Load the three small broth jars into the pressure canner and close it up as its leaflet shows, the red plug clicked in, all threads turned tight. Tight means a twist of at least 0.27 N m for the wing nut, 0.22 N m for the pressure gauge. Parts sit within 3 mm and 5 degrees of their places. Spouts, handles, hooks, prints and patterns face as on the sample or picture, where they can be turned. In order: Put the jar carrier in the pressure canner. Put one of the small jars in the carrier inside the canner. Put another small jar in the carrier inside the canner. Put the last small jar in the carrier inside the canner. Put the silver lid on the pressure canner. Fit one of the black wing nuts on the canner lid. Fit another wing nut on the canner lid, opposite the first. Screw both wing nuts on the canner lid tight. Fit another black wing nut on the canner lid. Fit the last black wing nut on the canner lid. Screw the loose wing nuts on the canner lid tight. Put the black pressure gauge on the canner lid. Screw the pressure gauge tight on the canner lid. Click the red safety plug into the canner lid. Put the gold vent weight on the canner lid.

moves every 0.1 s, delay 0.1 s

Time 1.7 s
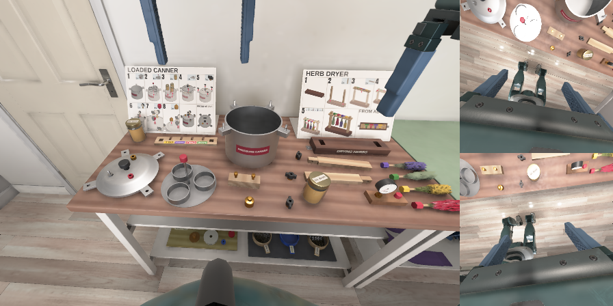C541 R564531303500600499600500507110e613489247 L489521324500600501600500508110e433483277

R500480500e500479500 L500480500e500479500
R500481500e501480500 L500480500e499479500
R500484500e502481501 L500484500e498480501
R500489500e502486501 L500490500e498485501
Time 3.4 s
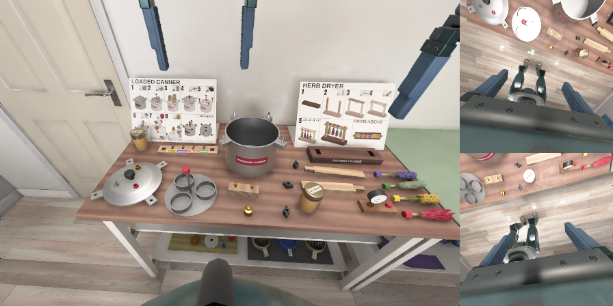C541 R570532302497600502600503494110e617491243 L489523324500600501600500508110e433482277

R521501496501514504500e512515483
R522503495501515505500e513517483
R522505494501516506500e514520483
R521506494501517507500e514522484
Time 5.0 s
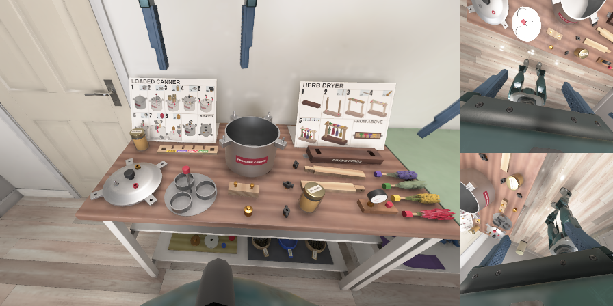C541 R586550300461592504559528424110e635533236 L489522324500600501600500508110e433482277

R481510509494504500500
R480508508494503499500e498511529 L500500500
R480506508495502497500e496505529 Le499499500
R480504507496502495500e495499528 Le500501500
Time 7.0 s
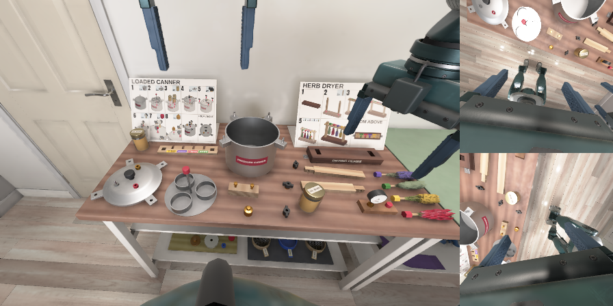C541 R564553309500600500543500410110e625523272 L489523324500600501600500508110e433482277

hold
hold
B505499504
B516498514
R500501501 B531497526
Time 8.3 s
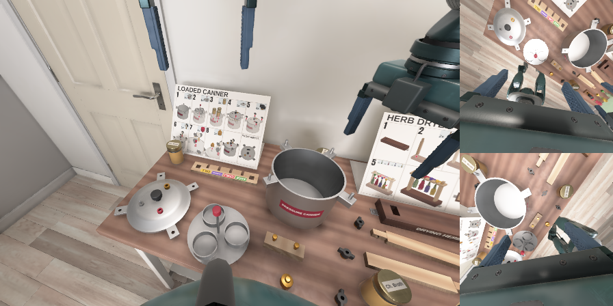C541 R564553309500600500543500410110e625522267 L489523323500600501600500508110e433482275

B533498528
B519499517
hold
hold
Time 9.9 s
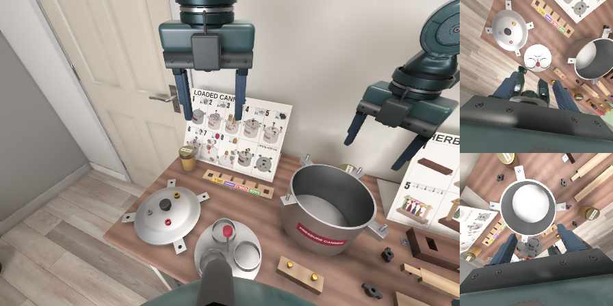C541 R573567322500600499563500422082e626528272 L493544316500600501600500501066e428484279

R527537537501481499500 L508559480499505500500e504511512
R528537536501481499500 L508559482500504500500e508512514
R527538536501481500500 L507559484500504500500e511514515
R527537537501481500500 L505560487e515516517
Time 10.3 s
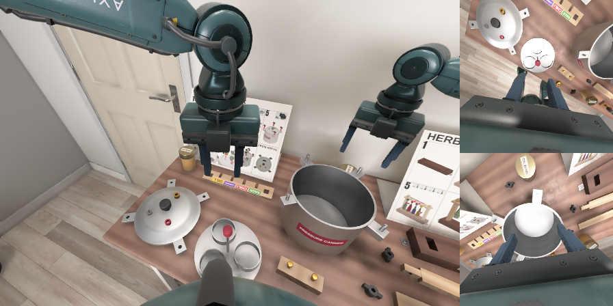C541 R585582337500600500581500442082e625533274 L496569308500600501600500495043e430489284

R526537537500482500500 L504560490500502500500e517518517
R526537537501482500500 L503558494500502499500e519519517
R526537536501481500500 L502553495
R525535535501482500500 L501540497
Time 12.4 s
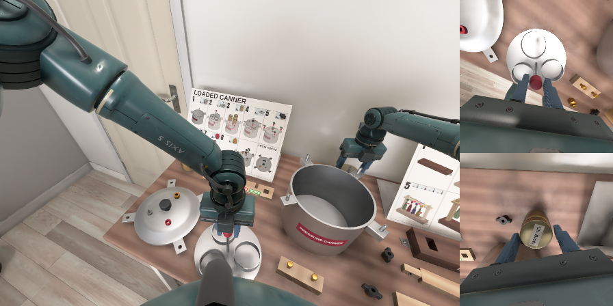C541 R606624364500600500599500488064e611548292 L498615304500600500600500491025e446507298

R500502500500500500460 Le501502501
R500502500500500500490
R500502500500500500490
R500502500500500500490
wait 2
R500495500 L500493501
R500486500 L499483502
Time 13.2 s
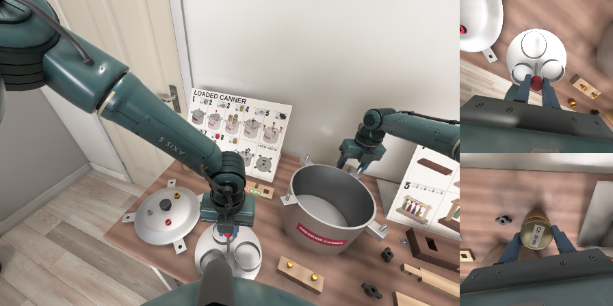C541 R606624365500600500599500488060e611549293 L498615304500600500600500491022e446508298

R500469500 L497466506
R500456499 L494453509500499500500
R499448499 L491445517501498500500
R498446500500498500500 L489445523500498500500e474481485
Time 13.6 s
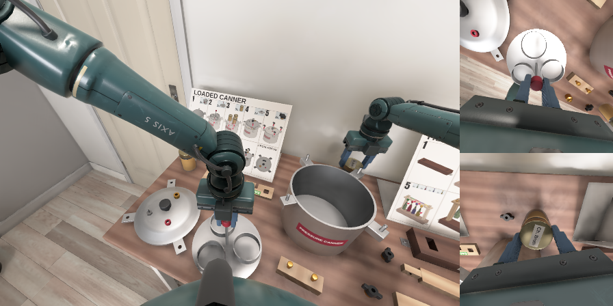C541 R606614364500600500599500488060e613544291 L497603306500600500600500491022e440502295

R496446499500496500500e502477497 L485448529500497500500
R492446498500493500500e501477496 L483451534500497500500
R487448495500489500500e500480499 L481454537501496500500
R482450494500484500500e499483499 L480456539501496500500
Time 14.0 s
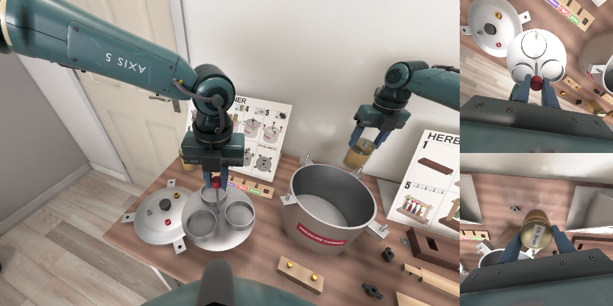C541 R604591364500600500600500494060e614535289 L491581317500600499600500495022e429496289

R476455492500478500500e498483499 L480459537500497500500
R470459491500473500500e497484499 L482462535500497500500
R465466489500469500500e496488502 L487471526
R463474488500467500500e496490502 L492482516501498500500
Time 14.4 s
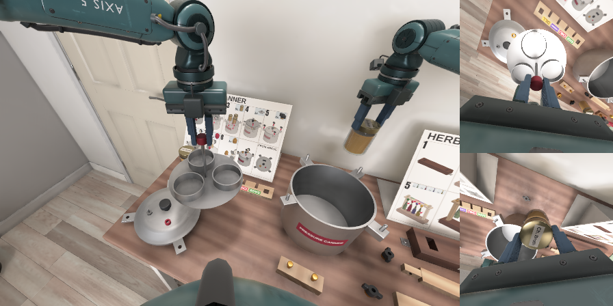C541 R594572361500600500597500524060e614528289 L482563333500600499600500500022e425495288

R462483487500465500500e496492502 L496492508
R461490487499465500500 L499497503
R460496488499465500500
R460501488500464500500
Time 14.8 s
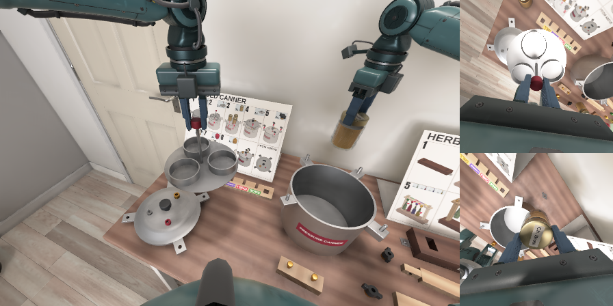C541 R579565355500600500574500567060e612525290 L480559337500600500600500502022e426495288

R461506487500464500500
R462508487500465501500e493501507
R464511488500467501500e492501508
R466512489500470500500e491501508
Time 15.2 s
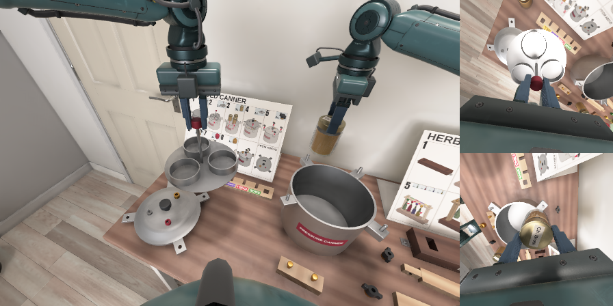C541 R562567350500600500530500595060e609526293 L480559337500600500600500502022e426495288

R474510491500477500500
R483506494500485500500
R492502497500492500500
R498500499
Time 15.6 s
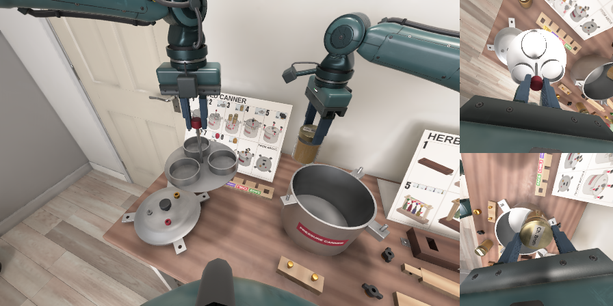C541 R551571346500600500496500600060e606526295 L480559337500600500600500502022e426495287

hold
hold
B500500499
B500500494
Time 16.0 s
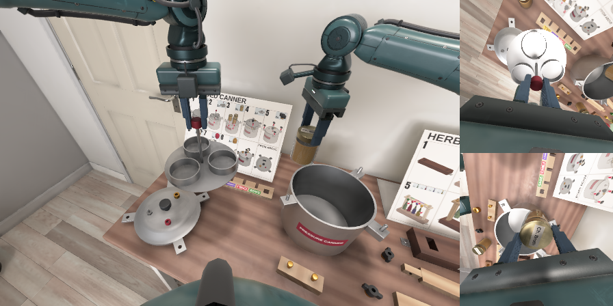C541 R551571346500600500493500600060e606527296 L480559337500600500600500502022e426495287

B499500483
B499500470
B499500458
B500500448
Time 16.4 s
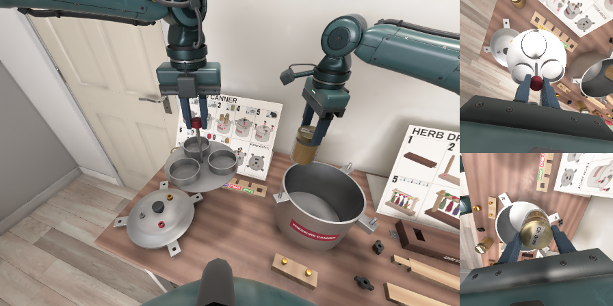C541 R551571346500600500493500600060e605527298 L480559337500600500600500502022e425495286

B500500439
B500500432
B499500426
L500499499 B499500422
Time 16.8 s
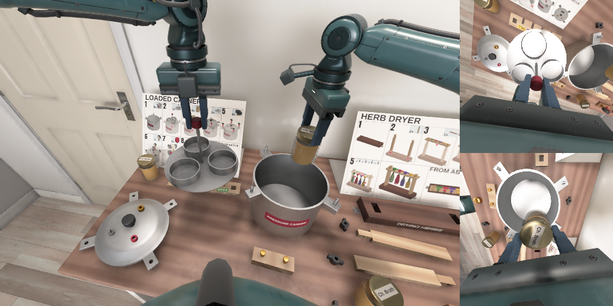C541 R551571346500600500493500600060e604527298 L480559337500600500600500502022e424495285

B499500420
B499499420
B499499423
B499500429
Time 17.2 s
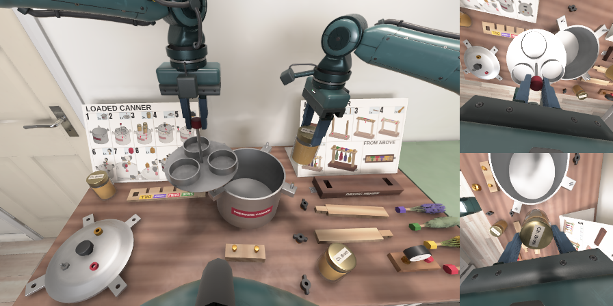C541 R551571346500600500493500600060e603527299 L480559337500600500600500502022e424495285

B499500435
B500500443
B500500453
B500500464
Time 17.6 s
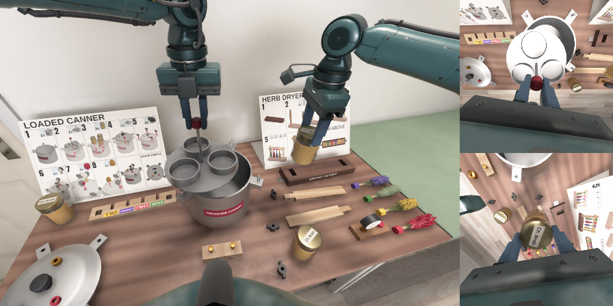C541 R551571346500600500493500600060e604527298 L480559337500600500600500502022e425495286

B499500476
B500500488
hold
hold
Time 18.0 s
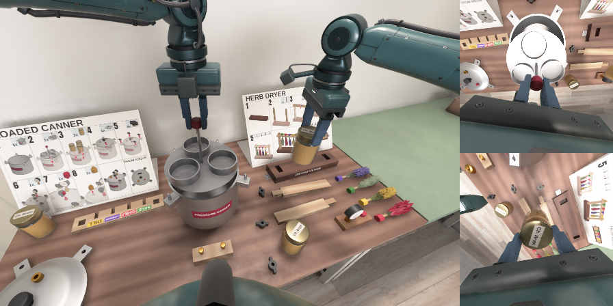C541 R551571346500600500493500600060e606527296 L480559337500600500600500502022e426495288

hold
hold
L500504503
L499511509500501500500
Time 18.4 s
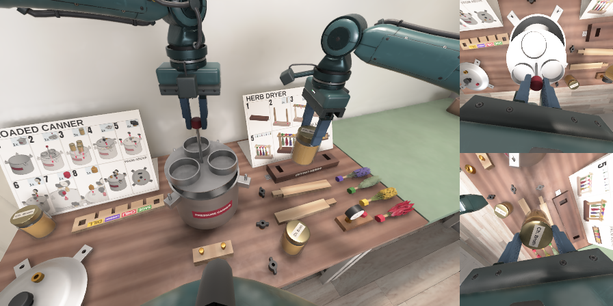C541 R551571346500600500493500600060e606527296 L480559337500600500600500502022e426495288

L498520515
L498525519499502500500
L499522517
L499516512500501500500
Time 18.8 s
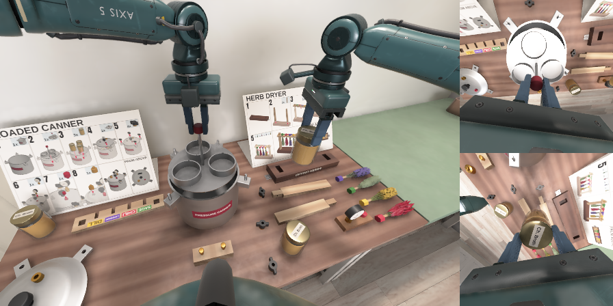C541 R551571346500600500493500600060e606527296 L479567344500600499600500500022e427500292

L499507506
L499502501
hold
hold
L500503500
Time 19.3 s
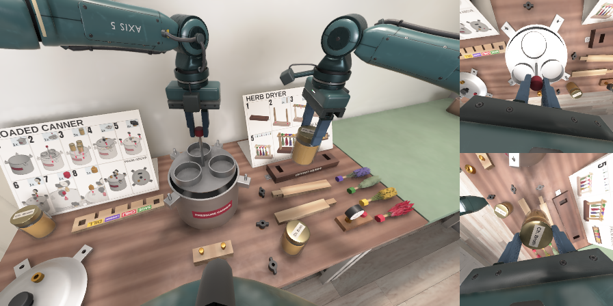C541 R551571346500600500493500600060e606527296 L479571346500600499600500500022e428503294

L500508500
L499518500
L499527500501501500500e500508504
L500534500e501511506
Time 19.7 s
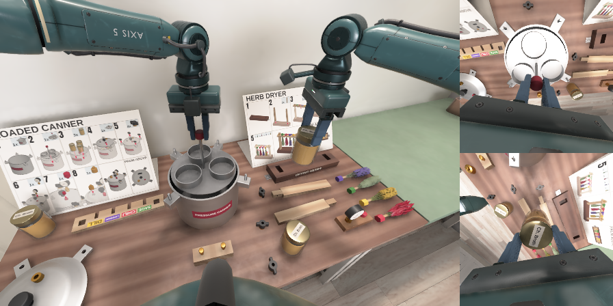C541 R551571346500600500493500600060e606527296 L479574347500600500600500500022e428505295

L500537500e502513507
L500538499
L500538499
L501536500
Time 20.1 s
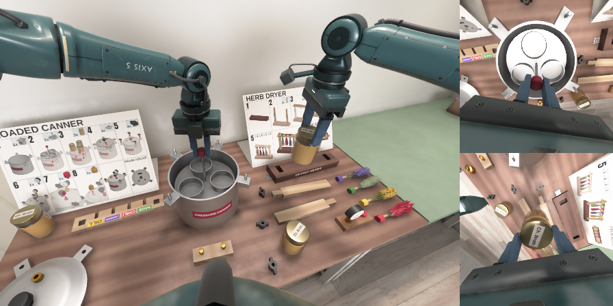C541 R551571346500600500493500600060e606527296 L479590347500600500600500499022e429510298

L500533500
L500527500
L500521499e497518505
L500514499
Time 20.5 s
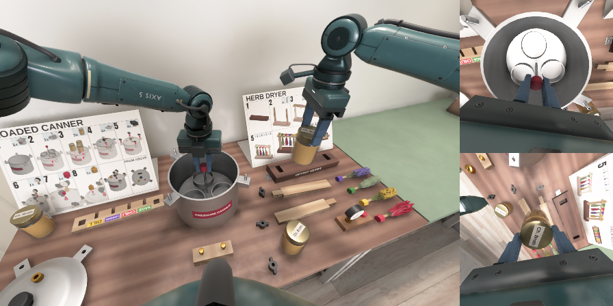C541 R551571346500600500493500600060e606527296 L479604347500600500600500499022e430518301

L499509500
hold
hold
hold
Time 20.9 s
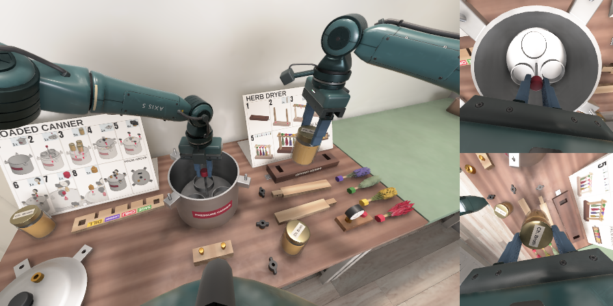C541 R551571346500600500493500600060e606527296 L479609347500600500600500499022e429522302

L500501499
L500503499
L500505500
L500507500
L500508500
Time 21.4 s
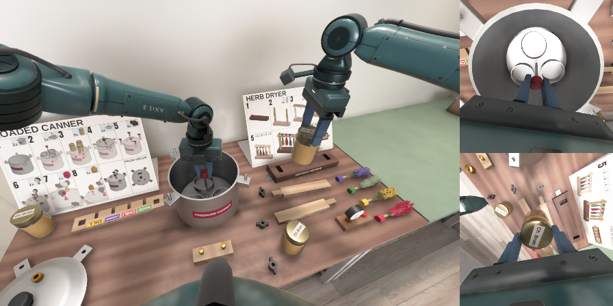C541 R551571346500600500493500600060e606527296 L479610347500600500600500499022e429522302

L500508500
L500506500
L500504499500500500518
L500502499
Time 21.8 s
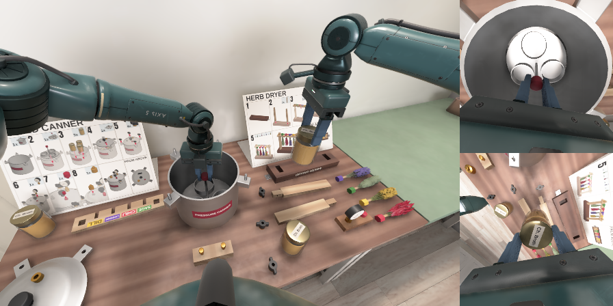C541 R551571346500600500493500600060e606527296 L479613347500600500600500499022e430525302

hold
hold
hold
hold
R492499499500498500500 L500491500500499500500
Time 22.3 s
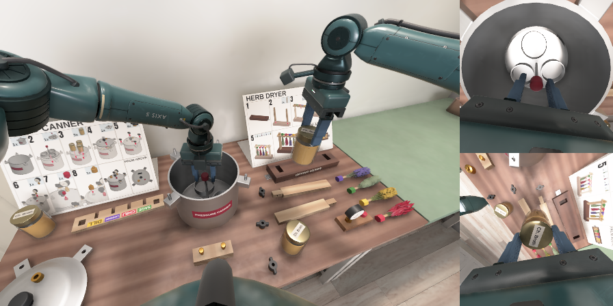C541 R551571346500600500493500600060e606527296 L479614346500600500600500499040e430525303

R483499498500495500500 L498482500500498500500
R469500496500491500500 L492469499500494500500
R458500494500488500500 L483463497500488500500
R449500493500486500500 L471465494500477500500
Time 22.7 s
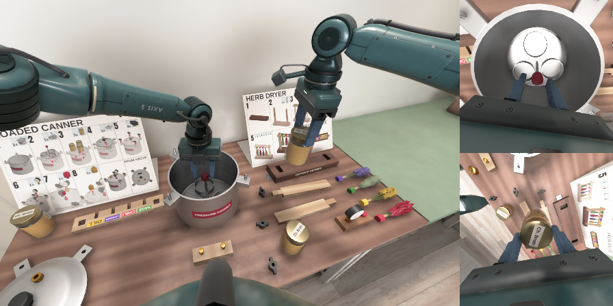C541 R544571345500600500487500599060e602526298 L477607346500600500600500503040e427521301

R447500493500485500500e466495518 L458477491500467500540e465482483
R445501493500485500500e462494517 L448490489500458500540e454496481
R445500494500485500500e460496516 L442500488500454500540e451505479
R445500494501485500500e458498514 L441506487499453500533e451511477
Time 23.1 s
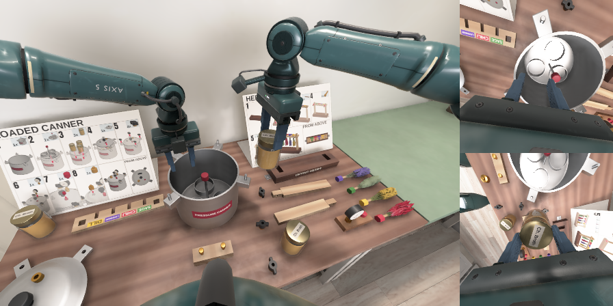C541 R522572342500600499466501594060e587525306 L462597343500600501589500545049e413514294

R446500493501485501500e457498512 L442507488499453501500e454516475
R446501493500484501500e454499510 L441508487500452501500e455519471
R447501493500484500500e453500507 L441508487500453501500e459518469
R446501493500484500500e450501504 L440508487500452500500e463517467
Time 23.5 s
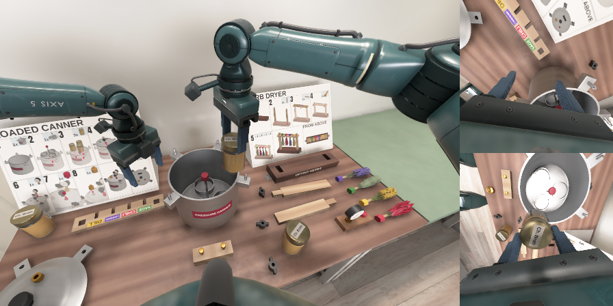C541 R500573339500600500446500584060e569524311 L438600337500600500541500591082e393520283

R447502493500485500500e451502501 L442508488500452500500e469517467
R453507494500487500500e456505498 L442508487500453501500
R461512495501489501500e463506497 L441508487500453501500e475515467
R475514497501493501500 L442508488500453500500e479518468
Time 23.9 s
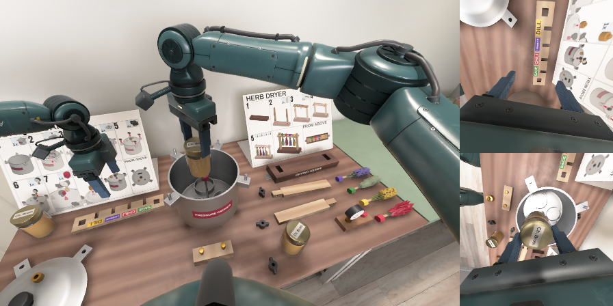C541 R478575336500600499429501570060e548526312 L413603331500600500472500596082e379527268

R487512499500496500500 L442508487500452500500
R495507500 L443507488500453501500
L442507487500453501500
L442507487500453501500
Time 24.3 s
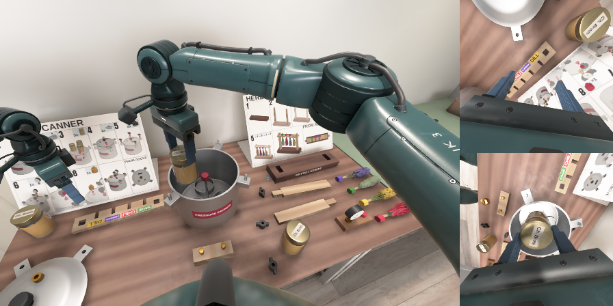C541 R470580335500600500424500565060e541528311 L388607325501600500417501556082e372533255

L443508487500454501500
L445508488500455501500
L450507490500459500500
L463504492500470500500
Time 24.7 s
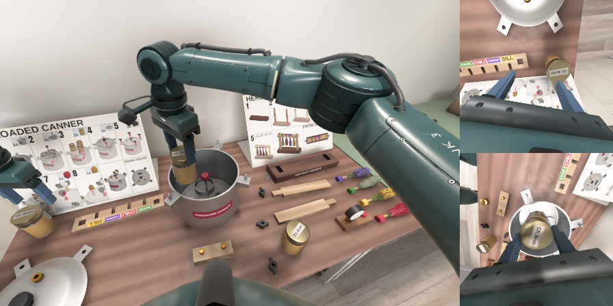C541 R470580335500600500424500565060e541528311 L364610319500600500400500491082e369537247

L475503494500480501500
L488501498500490501500
hold
hold
